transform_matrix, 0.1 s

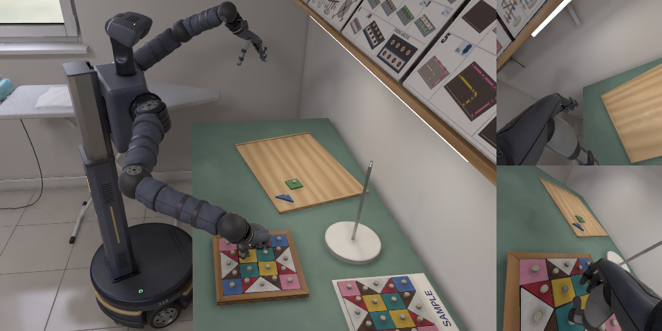R 182 -720 877, 4 2 -100, 92 40 5, 13, tips 18 27 107, 17 66 108, 7 44 70, -10 41 62, -22 40 56. L 538 -90 1218, 0 0 -100, -100 0 0, 96, tips 15 12 123, 21 -106 124, 4 -106 125, -13 -107 122, -28 -104 102. Base. Camera -251 -1422 1740, 42 72 -56, 87 -49 2
right matrix: -0.400 0.916 0.042 0.182 0.917 0.399 0.019 -0.720 0.000 0.046 -0.999 0.877; gripper: 0.013; thumb: 0.018 0.027 0.107; index: 0.017 0.066 0.108; middle: 0.007 0.044 0.070; ring: -0.010 0.041 0.062; little: -0.022 0.040 0.056
left matrix: 0.001 -1.000 0.000 0.538 -1.000 -0.001 0.000 -0.090 0.000 0.000 -1.000 1.218; gripper: 0.096; thumb: 0.015 0.012 0.123; index: 0.021 -0.106 0.124; middle: 0.004 -0.106 0.125; ring: -0.013 -0.107 0.122; little: -0.028 -0.104 0.102
base: 0.000 0.000 0.000

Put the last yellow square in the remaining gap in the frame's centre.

right matrix: -0.251 0.967 0.044 0.180 0.968 0.251 0.012 -0.758 0.001 0.046 -0.999 0.901; index: 0.017 0.067 0.107; middle: 0.007 0.043 0.074; ring: -0.010 0.041 0.064; little: -0.022 0.040 0.058
left matrix: 0.001 -1.000 0.000 0.538 -1.000 -0.001 0.000 -0.091 0.000 0.000 -1.000 1.218
